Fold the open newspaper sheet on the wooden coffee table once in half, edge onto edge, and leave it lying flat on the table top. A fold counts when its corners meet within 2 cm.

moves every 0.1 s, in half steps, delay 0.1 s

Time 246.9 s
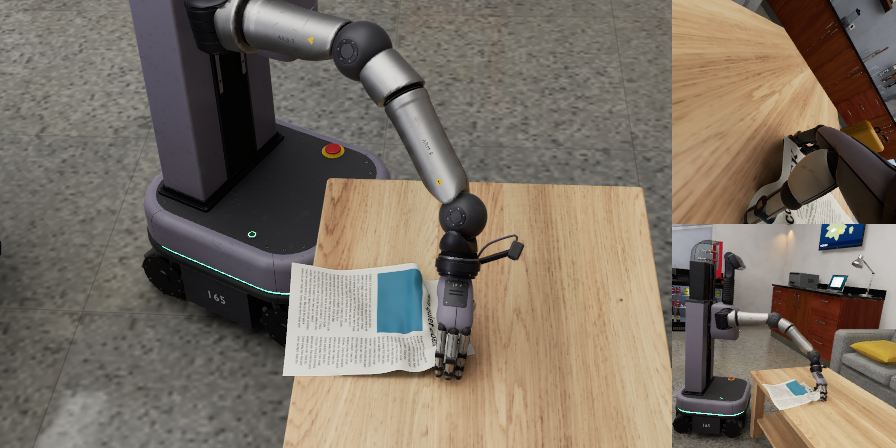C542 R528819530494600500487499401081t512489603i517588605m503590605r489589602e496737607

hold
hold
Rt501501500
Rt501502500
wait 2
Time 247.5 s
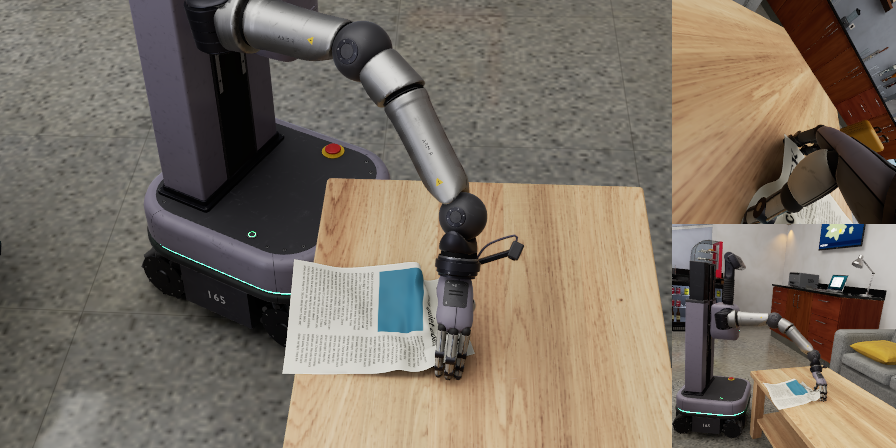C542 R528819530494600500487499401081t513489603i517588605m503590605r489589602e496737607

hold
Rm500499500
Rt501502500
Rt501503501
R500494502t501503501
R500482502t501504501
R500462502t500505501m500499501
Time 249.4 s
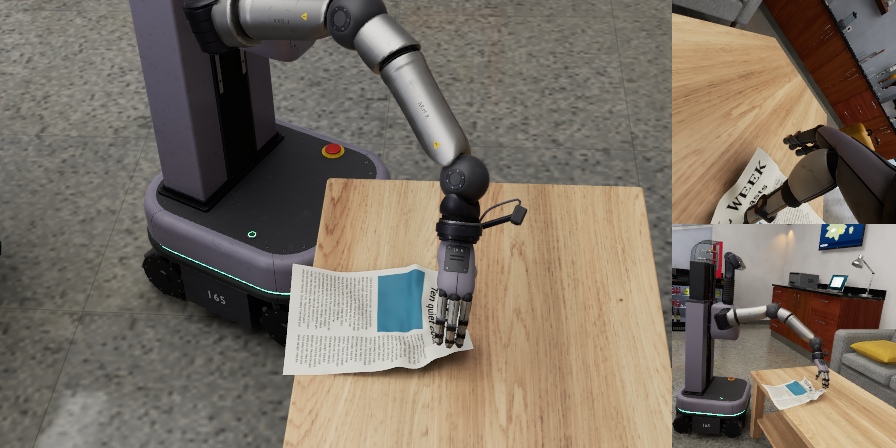C542 R528801530494600500487499401081t513490603i517588605m503590605r489589602e495724609

R500496502500498500500
R498490502500492500500
R498482504500484500500
R494474508498474500500
R487466513498466500500
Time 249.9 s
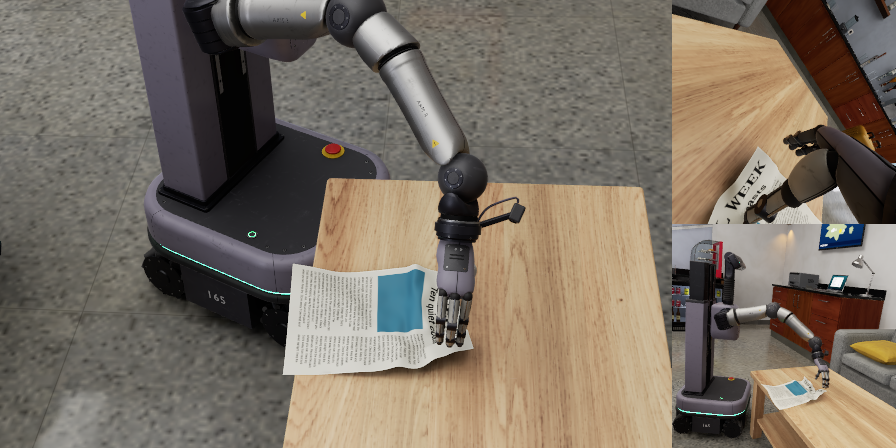C542 R528800530494600500492499400081t513490603i517588605m503590605r489589602e494721610

R479462521500458500500
R472462530500456500500
R464464540500454500500
R455464549500454500500
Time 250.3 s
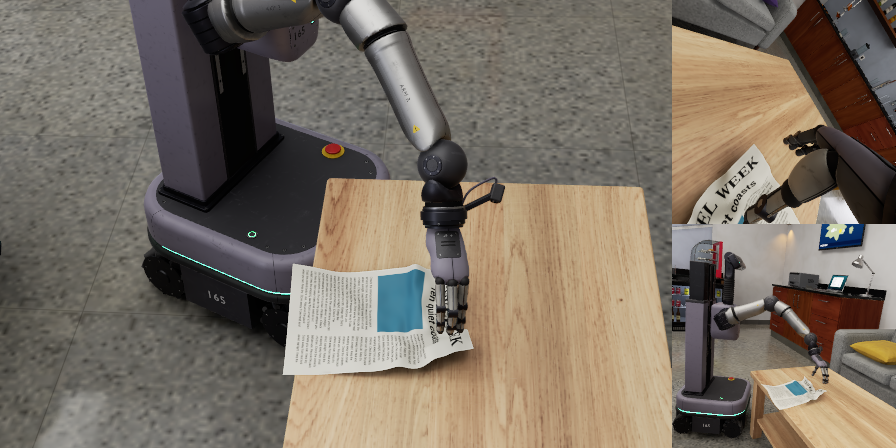C542 R525794533494600498515499401081t513490603i517588605m503590605r489589602e488709611

R447466557500454500500
R440470565500454500500
R438476568500456500500
R440480567500462500500
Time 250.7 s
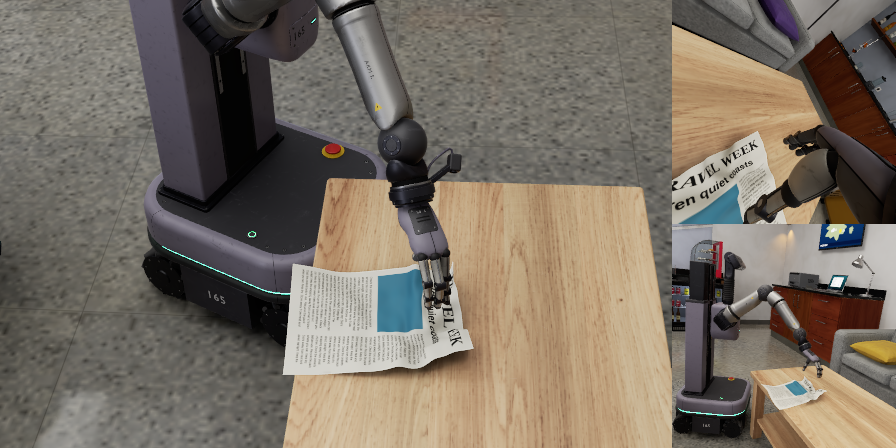C542 R516789542495600496540498408081t513490603i517588605m503590605r489589602e477696613

R449484555500472500500
R461488542500480502500
R476494527
hold
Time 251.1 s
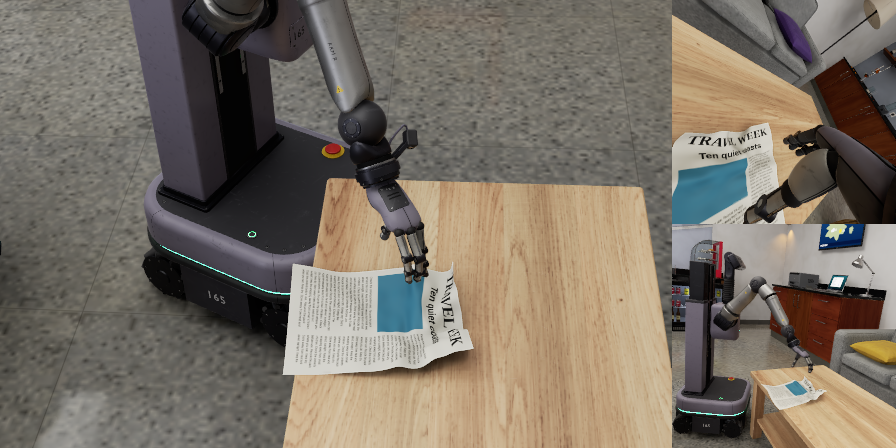C542 R508787550496600495554498416081t513490603i517588605m503590605r489589602e470689615

hold
hold
hold
R504498496500498498500t500512501i500492501m500491500r500492500
R509498490498496498500t500516501i500488501m500488500r500488500
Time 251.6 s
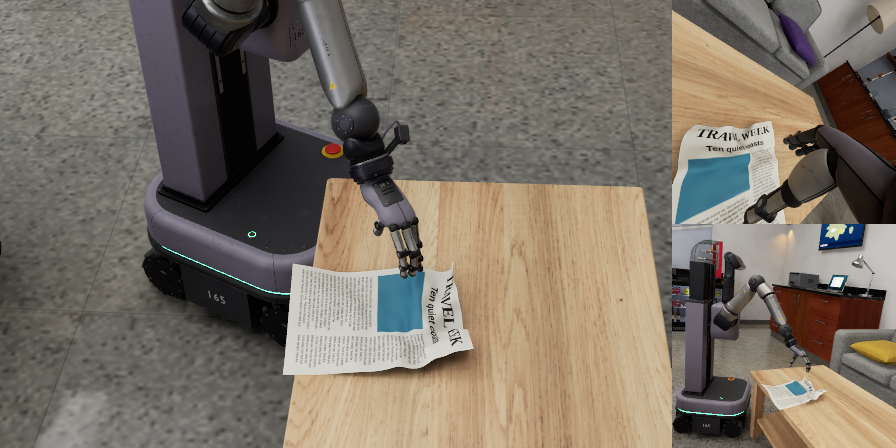C542 R507787551495600495555498417081t513490603i517587605m503590605r489589602e469689615

R513500481t500514501m500488500r500489500
R517502477496494496500t500511500m500488500r500489500
R522506473494494496500t500511500i500494499m500488500r500488500
R522510471494492494500t500510500i500491500m500488500r500488500
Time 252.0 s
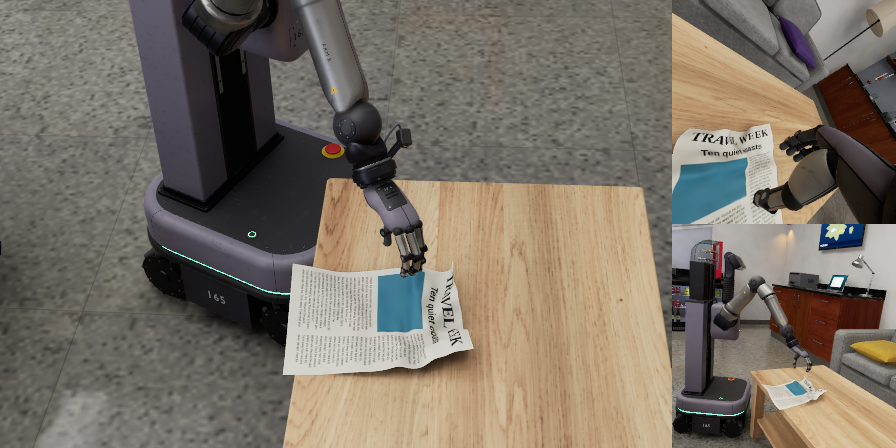C542 R509787548497600494557497418054t513508605i517575606m503574605r489574602e469691612

R522514473494492496500t500510500i500490500m500488500r500488500
R520518473492492494500t500509500i500490500m500488500r500488500
R519522477492492494500t500509500i500487500m500495500r500494500
R517526479492492494500t500503500i500493500m500495500r500495500
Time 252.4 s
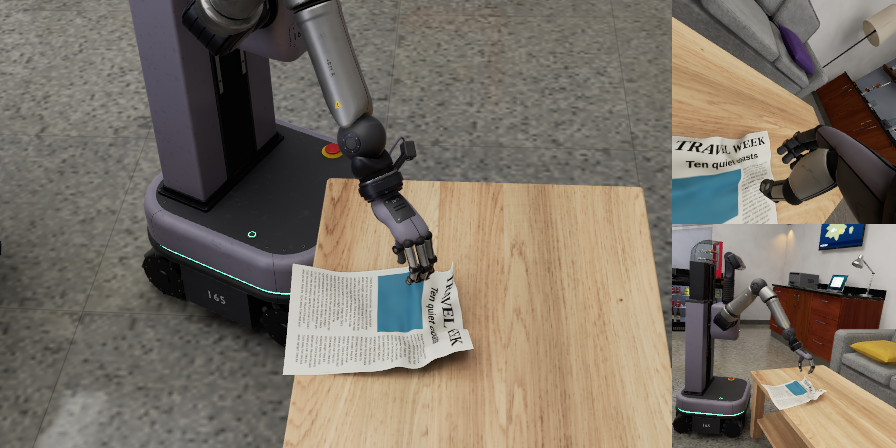C542 R513790543500600490561492421029t513519605i517563606m503559605r489559602e471695608

R515528481494492496500t500501500i500496500m500499500
R513532485494492496500t500504499i500497499m500497500e525532485
R511534487494494496500t500502500e527532488
R509536490494494496500t500504499i500496499e527532490
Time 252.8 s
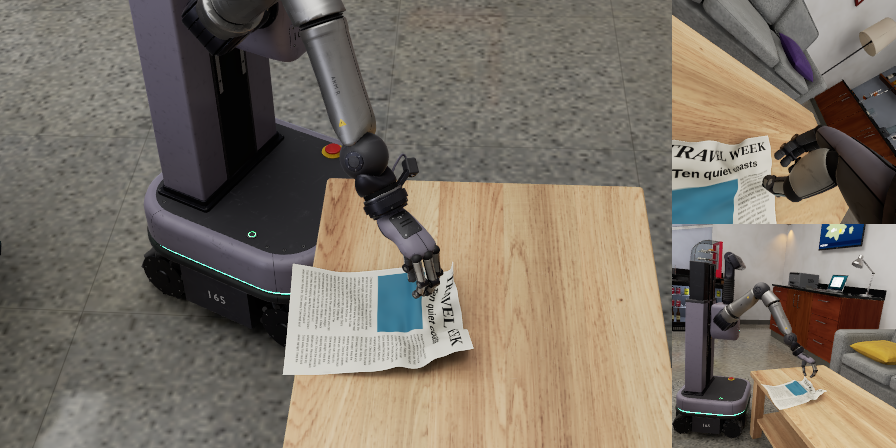C542 R516795540504599487564488424020t513524604i517556605m503556605r489556602e474700605

R506536492494494496500t500499500i501500500e523532487
R504536492494494496500t500499500e523534487
R504538494494494496500i500501500e523534489
R504538496494494496500e521534489
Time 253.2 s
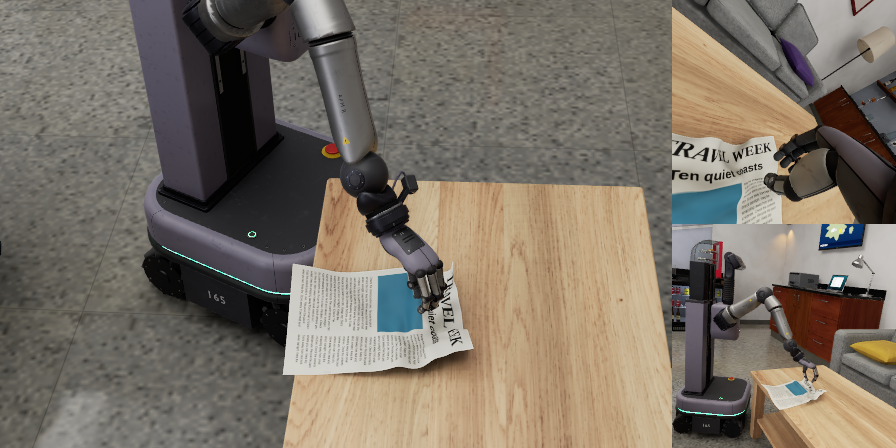C542 R517801538507599484566484427018t513524604i518555605m503555605r489556602e478705603

R504538498496494496500e521534491
R502536500496494496500e519532491
R500532502
R500526502496496498500
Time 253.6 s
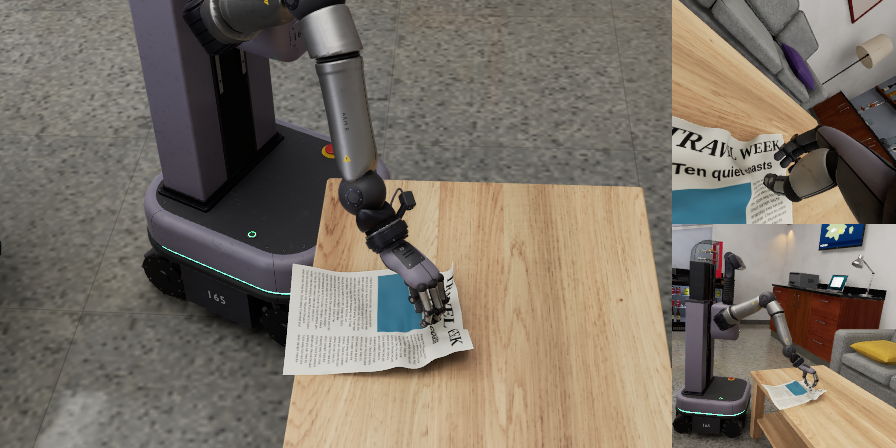C542 R517808538509598482568481429019t513524604i518555605m503555605r489556602e481710602

R500530502
R500538500
R500540500
R500536502
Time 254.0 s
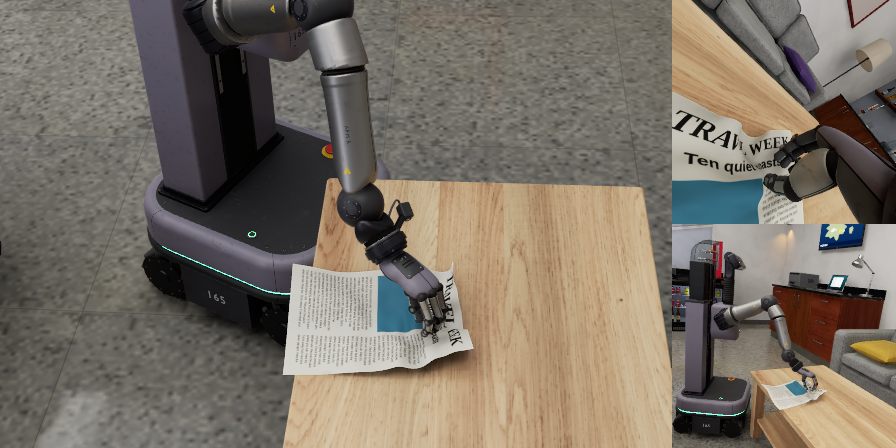C542 R517813538510598481569479431019t513524604i518555605m503555605r489556602e483715601

R498524502
hold
hold
hold
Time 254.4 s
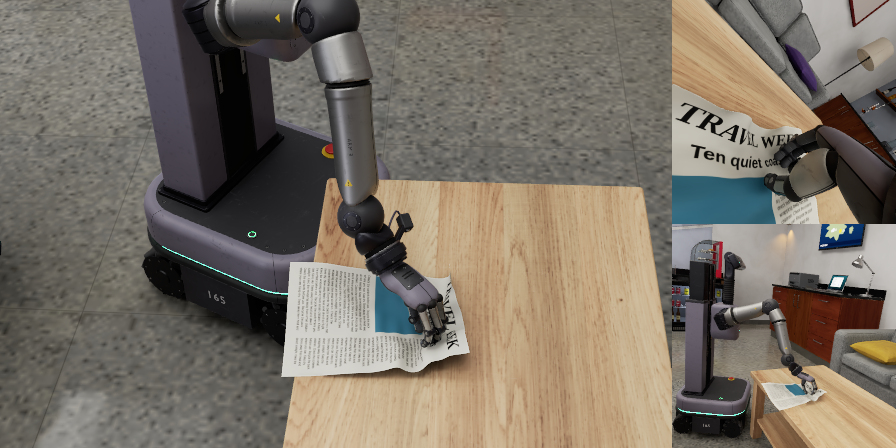C542 R517817538510598481569479431018t513524604i518555605m503555605r489556602e484718600

hold
hold
R504506496508500506500t500493500i500507500m500506500r500506500
R508512492515502515500t500482500i500515500m500515500r501511500
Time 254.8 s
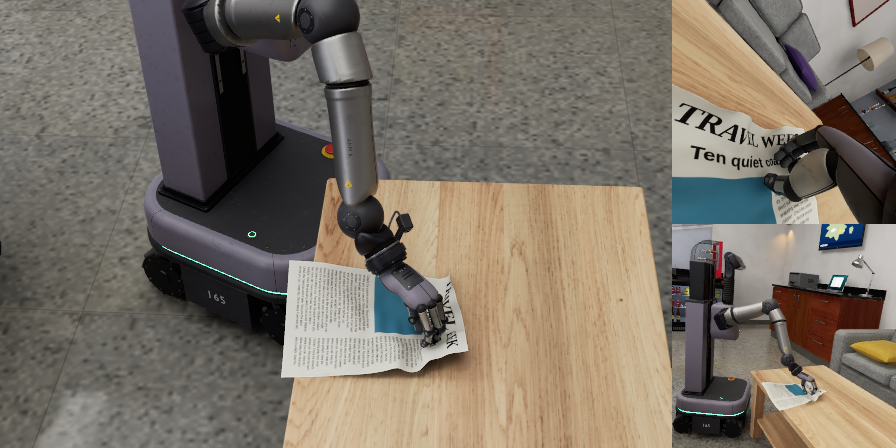C542 R517817538510598482569480431020t512523604i518556605m503556605r489557602e484718600

R511512491521502521500t501470499i500523500m500519500r501518500
R509514490523502523500t502462497i500527499m500523500r500525500
R504512492517500517500t503458493i500521499m500522500r500523499
R500512492509500511500t503465489r500515499
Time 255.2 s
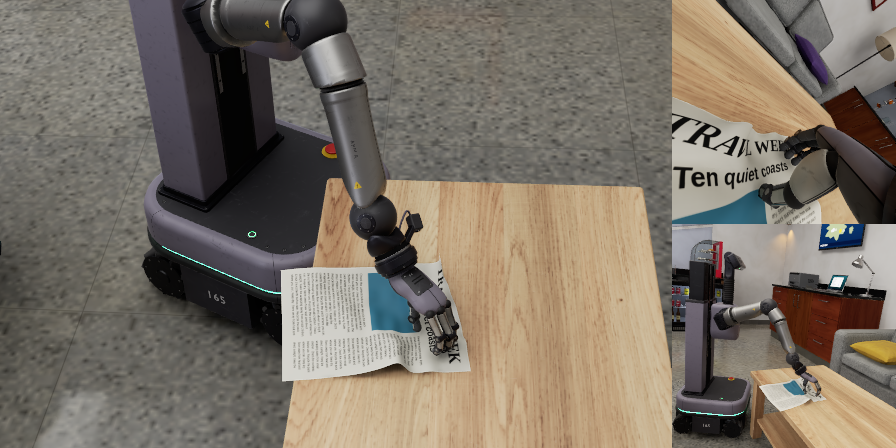C542 R519818536500600492570495429070t512498605i518583605m503579606r490580603e476718593

R502506492t503480490
R504504494t499500500m500504500
R504504496t498512506m500503500r500501500
R504504496t498514507
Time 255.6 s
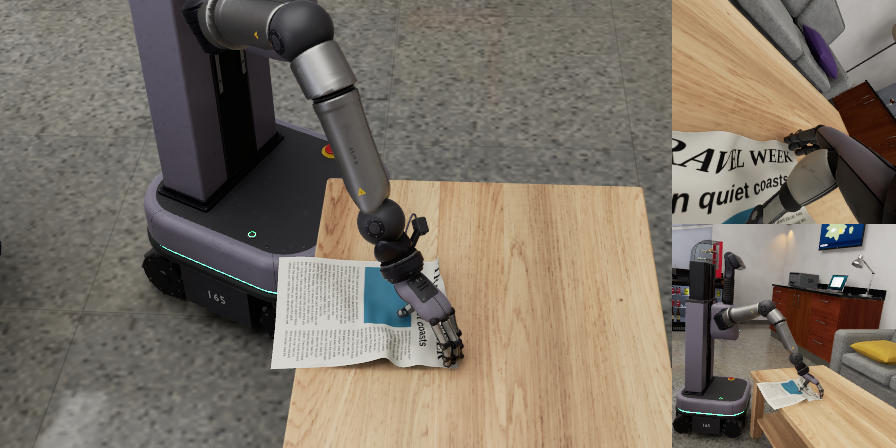C542 R520819535497600494570498429081t514477598i518590604m503589605r490590602e475719592

R506502496t499510504
R506502496m500501500
R504502496
R504502496t500504501m500499500
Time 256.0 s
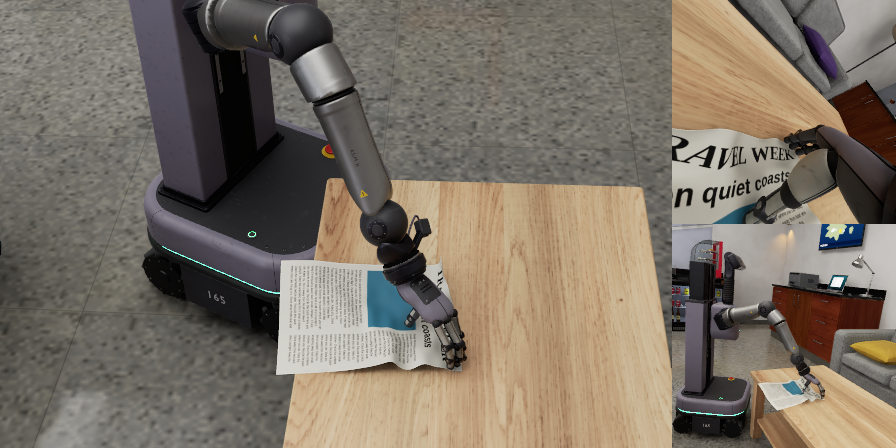C542 R521819534497600494570498429081t513487602i518590604m503591605r490590602e474720591

R504502494
R506504494t500504501
R506504494m500499500
R506504496m500499500
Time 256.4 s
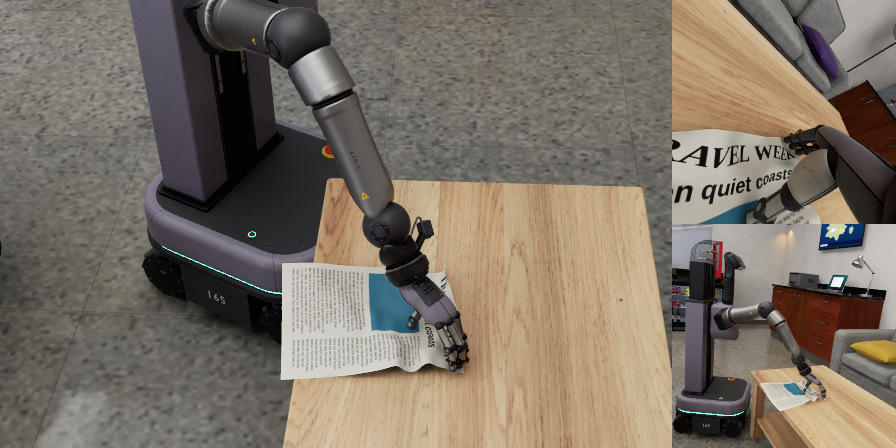C542 R521819533497600494570498429081t512488603i518590604m503591605r490590602e474721590

R506504496t501504501
R504504496
R504504494
R504506494m501499501
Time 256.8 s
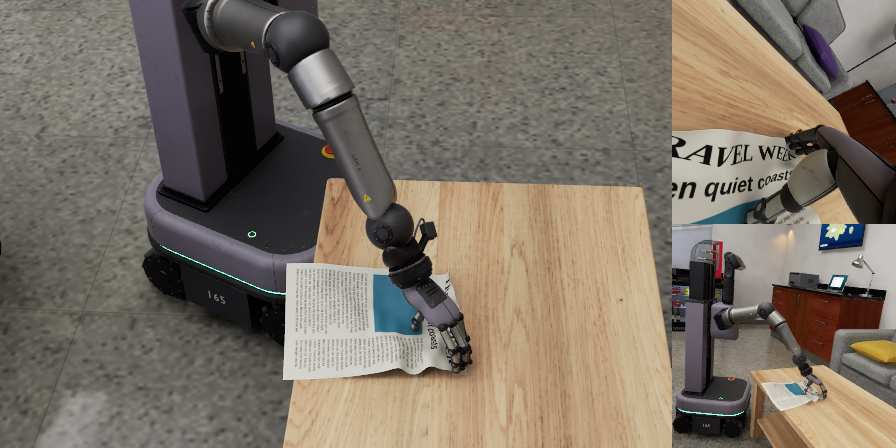C542 R522819532497600494570498429081t512489603i518590604m503590605r490590602e473722589

R504506494t501504501
R504506496
R504506496t501504501
Rt500504501
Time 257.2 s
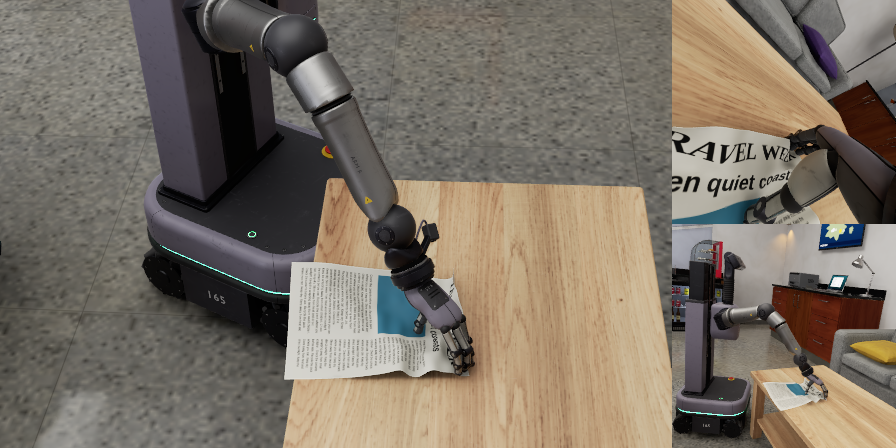C542 R523819531497600494570498429081t513490603i518590604m504589605r490590602e473723589

Rt500504501
Rt500505501m500501500
R500498502
R500488502t500503500
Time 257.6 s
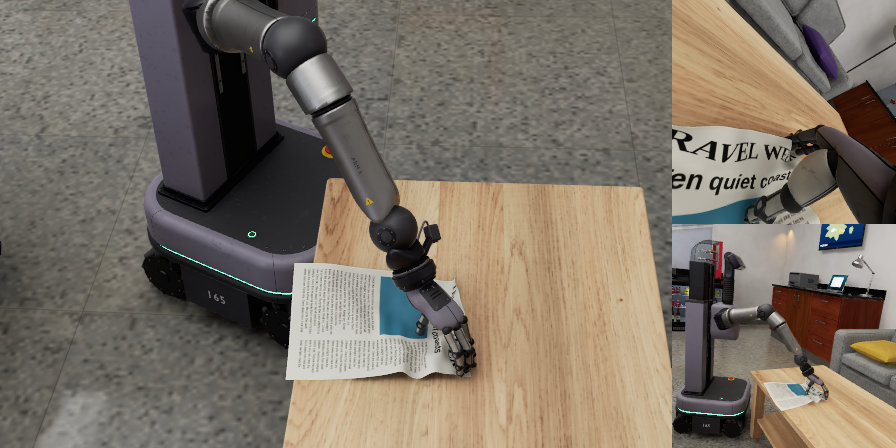C542 R524819531497600494570498429081t513492603i518590604m504589605r490590602e473723588

R500468502
R500446502
R500430502t500497500
R500426502t500496500
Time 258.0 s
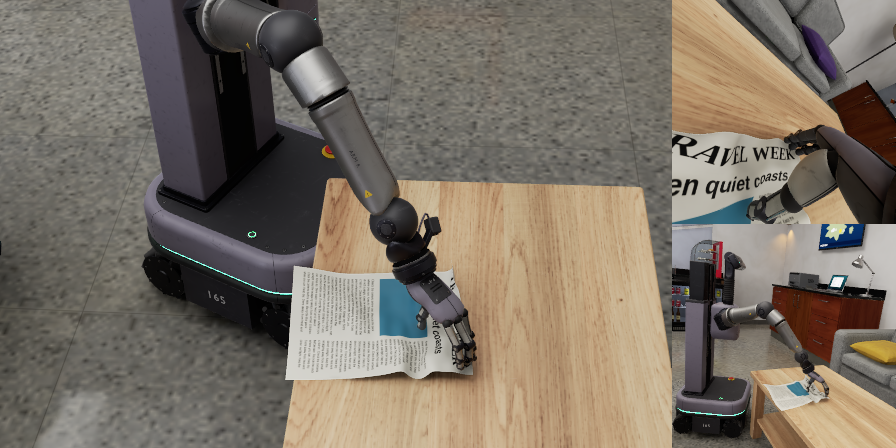C542 R524812531497600495570498429081t513493603i518590604m504590605r490590602e470718589

R500432500t500496500
R500444502
R498462502
hold
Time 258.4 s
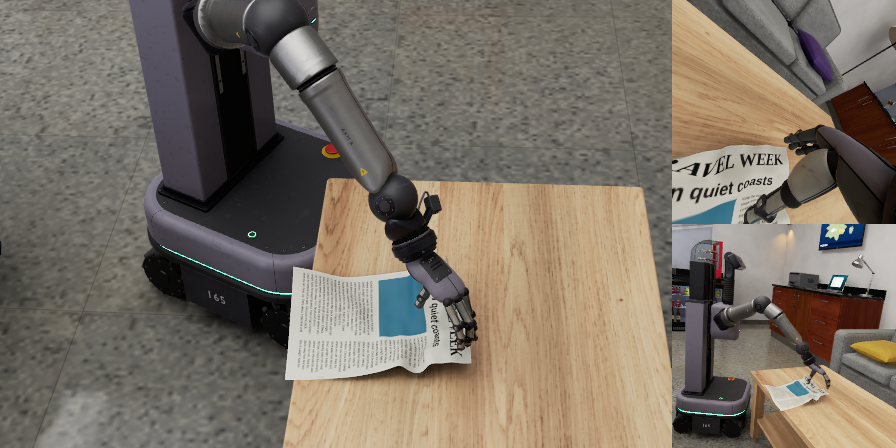C542 R524803531497600495570498429081t513489603i518590604m504590605r490590602e466713590

hold
hold
hold
hold
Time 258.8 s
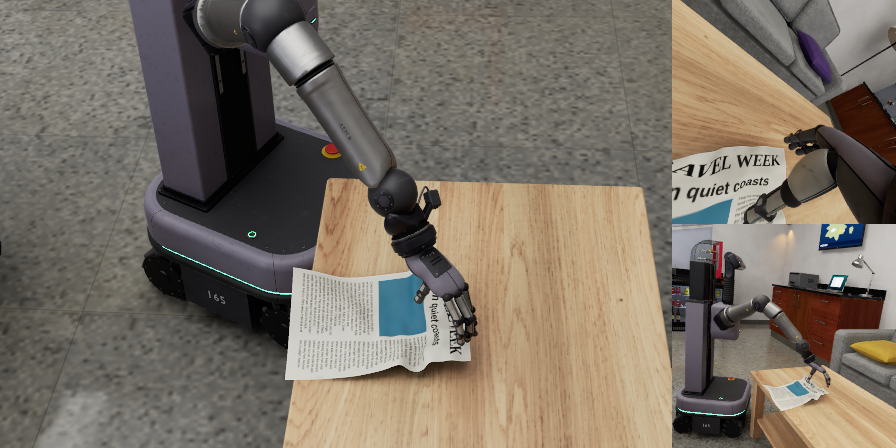C542 R523802531497600495570498429081t513489603i518590604m504590605r490590602e466712590

hold
hold
hold
R500498506500496500500t500505501i500492501m500495500r500495500
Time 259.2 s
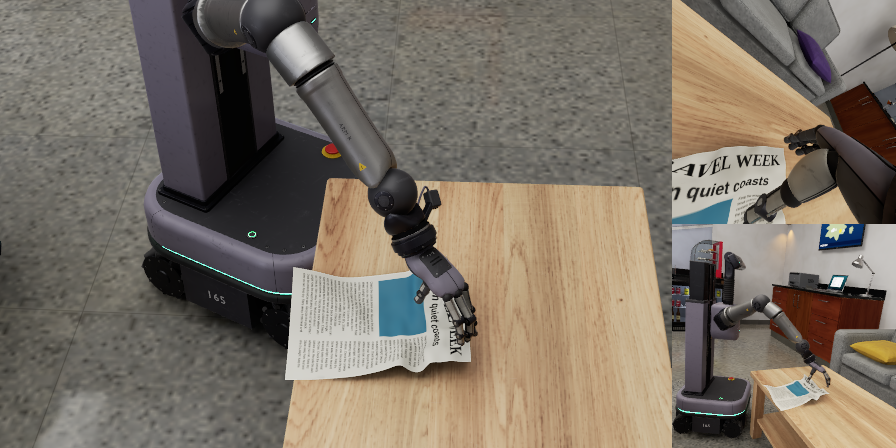C542 R523802531497600495570498429081t513489603i518590604m504590605r490590602e466712590

R499498512500490498500t500512501i500485501m500488500r500488500
R497496520500482496500i500486501m500488500r500488500
R494496526500474496500t500512500i500488500m500488500r500488500
R492496530500470496500t500512500i500488500m500488500r500488500
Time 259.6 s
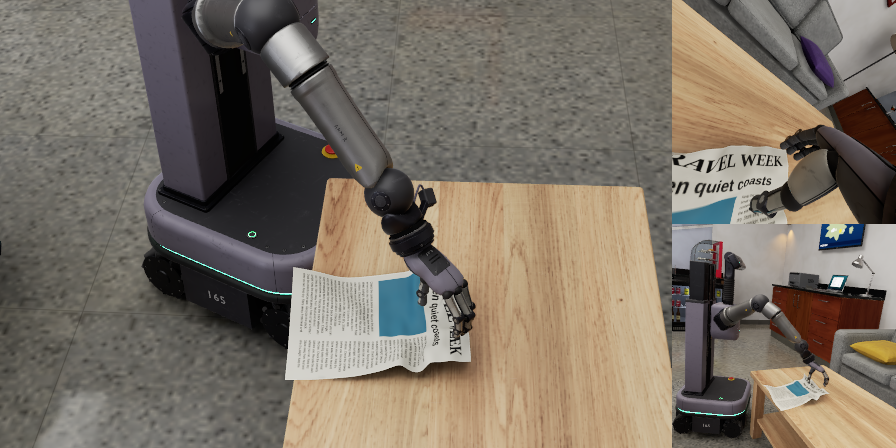C542 R523802534499600495576498435061t513502604i518573605m504577605r490577602e461712588

R492498532500466496500t500513500i500488500m500488500r500488500
R492498532500464494500t500512500i500488500m500488500r500488500
R494498532500462494500t500511500i500489500m500488500r500488500
R492500532500460494500t500510500i500495500m500489500r500490500
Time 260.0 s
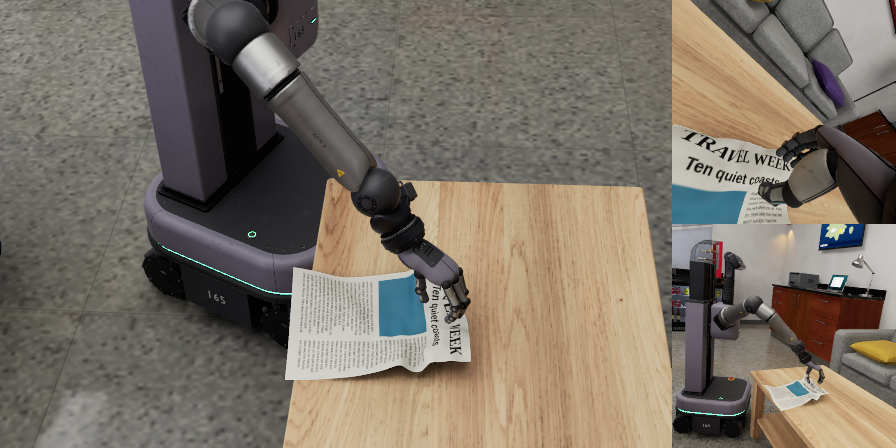C542 R522802539502600495587496451031t513517605i518558605m504562605r490562602e450715583

R494500532500458494500t500505500i500496500m500495500r500495500
R492502532498456494500t500503500m500497500r500497500
R492502532498454492500
R492502530498452492500t500504499i500497499m500498499
